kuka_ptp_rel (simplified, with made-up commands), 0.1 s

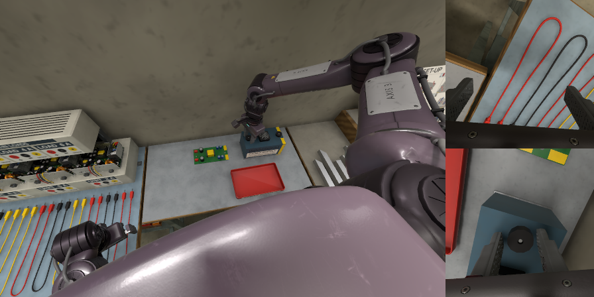R joints 96 49 -129 89 -55 5 -149, 488 -323 117, 0 0 -100, 99 15 0, 40. L joints -40 11 2 137 12 -92 5, 278 289 132, 10 15 -98, -18 97 13, 110. Torso joints 871. Base. Camera 118 -28 747, 49 -21 -85, -39 -92 0

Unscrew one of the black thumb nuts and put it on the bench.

R: PTP_REL {A1 -1.34, A2 0.70, A3 2.20, A4 -0.02, A5 -1.11, A6 -1.22, A7 10.18}
